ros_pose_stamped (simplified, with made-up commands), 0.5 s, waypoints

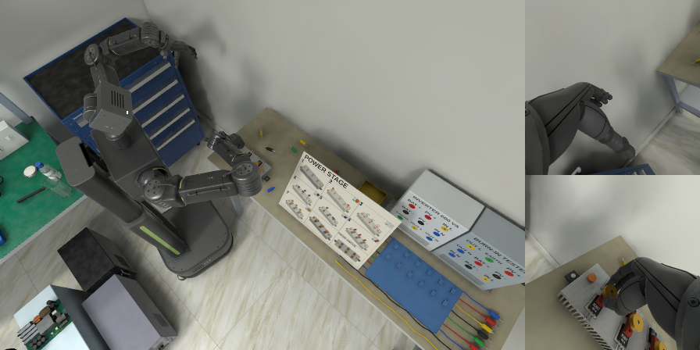R 435 -44 67, -1 0 -100, 92 38 -1, 17, tips 11 26 103, 18 56 105, 3 55 105, -10 50 102, -23 51 92. L 448 330 313, 0 0 -100, -100 0 0, 81, tips 13 10 103, 18 -89 104, 3 -90 105, -11 -90 102, -24 -88 86. Base. Camera 173 -792 1211, 22 42 -88, 82 -57 -7
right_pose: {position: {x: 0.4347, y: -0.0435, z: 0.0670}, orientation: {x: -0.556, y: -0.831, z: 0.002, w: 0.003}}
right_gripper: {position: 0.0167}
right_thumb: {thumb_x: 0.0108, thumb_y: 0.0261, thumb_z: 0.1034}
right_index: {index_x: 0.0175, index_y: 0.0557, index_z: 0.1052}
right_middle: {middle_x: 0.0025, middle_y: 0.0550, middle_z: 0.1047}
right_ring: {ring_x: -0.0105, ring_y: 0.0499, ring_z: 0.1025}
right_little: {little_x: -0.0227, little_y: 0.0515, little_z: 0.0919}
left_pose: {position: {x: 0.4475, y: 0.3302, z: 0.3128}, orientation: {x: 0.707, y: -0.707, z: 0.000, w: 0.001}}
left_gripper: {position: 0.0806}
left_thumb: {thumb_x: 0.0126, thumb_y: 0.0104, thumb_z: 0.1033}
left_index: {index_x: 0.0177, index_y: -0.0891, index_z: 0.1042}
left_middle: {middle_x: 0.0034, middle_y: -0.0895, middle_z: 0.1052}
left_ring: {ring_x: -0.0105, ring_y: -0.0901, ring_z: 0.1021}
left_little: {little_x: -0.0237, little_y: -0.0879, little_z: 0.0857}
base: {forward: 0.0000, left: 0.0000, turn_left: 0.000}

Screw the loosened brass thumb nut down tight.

right_pose: {position: {x: 0.4373, y: -0.0409, z: 0.0674}, orientation: {x: -0.840, y: -0.543, z: 0.001, w: -0.003}}
right_gripper: {position: 0.0017}
right_thumb: {thumb_x: 0.0180, thumb_y: 0.0560, thumb_z: 0.0884}
right_index: {index_x: 0.0167, index_y: 0.0353, index_z: 0.0971}
right_middle: {middle_x: 0.0038, middle_y: 0.0460, middle_z: 0.1010}
right_little: {little_x: -0.0227, little_y: 0.0514, little_z: 0.0919}
left_pose: {position: {x: 0.4481, y: 0.3316, z: 0.3122}, orientation: {x: 0.707, y: -0.707, z: 0.000, w: 0.001}}
